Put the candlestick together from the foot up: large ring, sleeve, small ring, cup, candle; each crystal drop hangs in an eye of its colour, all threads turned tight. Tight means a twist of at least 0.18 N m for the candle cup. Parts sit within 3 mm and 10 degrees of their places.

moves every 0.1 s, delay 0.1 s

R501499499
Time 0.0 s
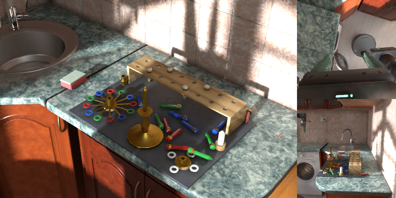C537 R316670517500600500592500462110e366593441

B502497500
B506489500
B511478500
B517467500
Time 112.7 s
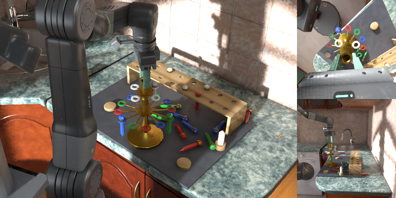C537 R495688522500600500497500600036e455592447

R499499499500554500500
R499499499500554500500
R499499499500555500500
R499499499500555500500
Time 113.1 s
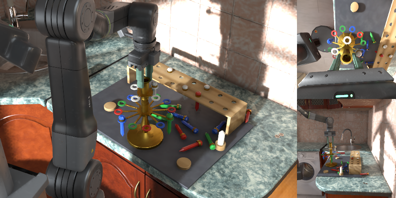C537 R495688522500600500571500570036e455592447

R499499499500555500500
R499499499500555500500
R499499499500554500500
R499499499500554500500
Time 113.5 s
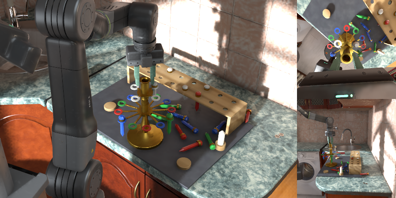C537 R495688522500600500600500495036e455592447

R499499499500555500500
R499499499500555500500
R499499499500555500500
R498499499500555500500
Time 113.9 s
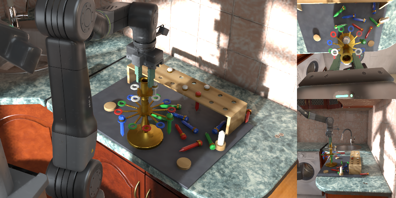C537 R495688522500600500565500424036e455592447

R498499499500554500500
R498499499500554500500
R499499499500555500500
R499499499501555500500
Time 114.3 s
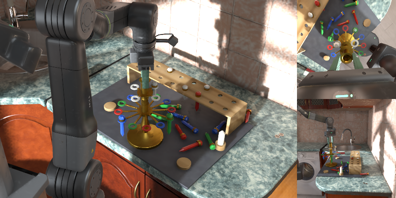C537 R495688522500600500488500401036e455592447

R499499499501555500500
R499499499500555500500
R499499499500554500500
R499499499500554501500
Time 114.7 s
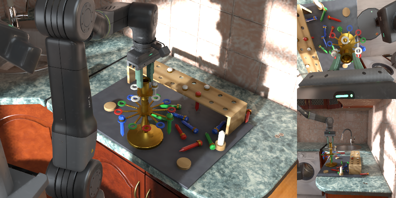C537 R495688522501600500419500441036e455592447

R499499499501555501500
R499499499500543500500
R499499499500521500500
hold
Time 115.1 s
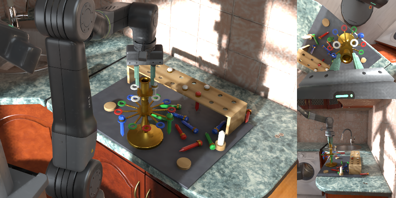C537 R495688522500600500400500506036e455592447

hold
R499499499500500500512
hold
hold
hold
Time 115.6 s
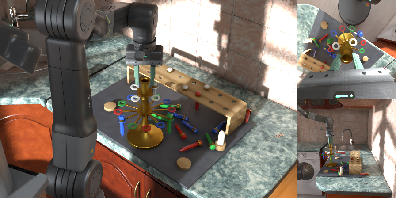C537 R495688522500600500400500507048e455592447

hold
hold
R500499500500496500500
R500499500500478500500
R499500499500458500500
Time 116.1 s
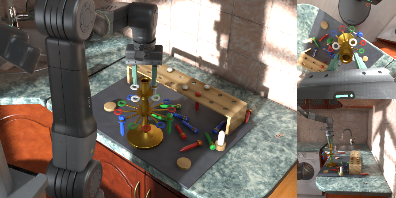C537 R495688522500600500400500493048e455592447

R499500499500450500500
R500500499500448500500
R500499500500448500500
R500499500500448500500
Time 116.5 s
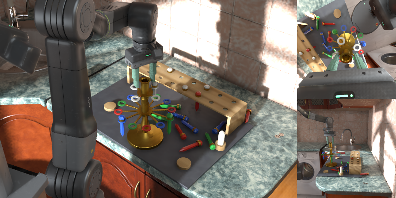C537 R495688522500600500426500432048e455592447

R500500499500448500500
R500500499500448500500
R500500499500448500500
R500500500500448500500
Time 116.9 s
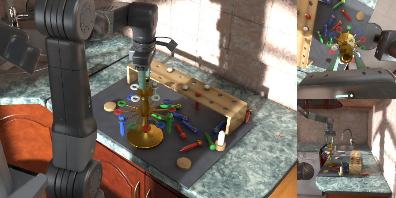C537 R495688522500600500495500400048e455592447

R500500500500448500500
R499499499500448500500
R499499499500448500500
R500499499500448500500
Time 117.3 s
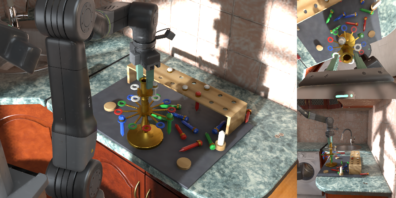C537 R495688522500600500567500426048e455592447

R500500500500448500500
R500500500501451500500
R500500499501469500500
hold
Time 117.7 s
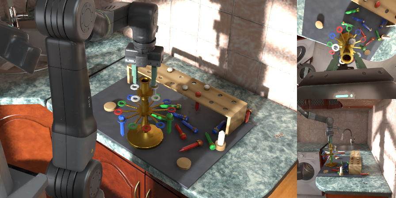C537 R495688522500600501599500490048e455592447

hold
R499499500500500499493
hold
hold
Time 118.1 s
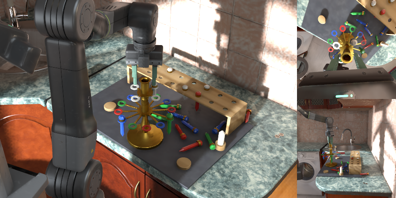C537 R495688522500600501600500494048e454592447

hold
hold
R500500499500500500493
hold
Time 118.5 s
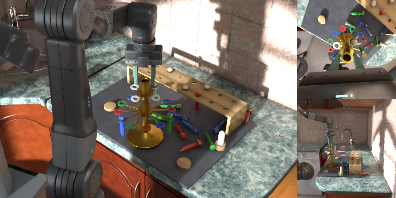C537 R495688522501600501600499494037e454592447

R499500500500500501493
hold
hold
R499500500500504500500
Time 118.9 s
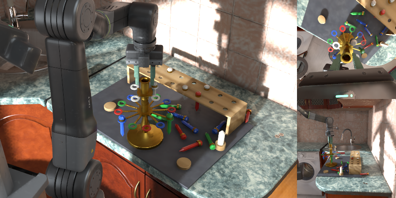C537 R495688522500600501600500494036e455592447

R499500500500522500500
R499500500500542500500
R499500499500551500500
R499500499500552500500
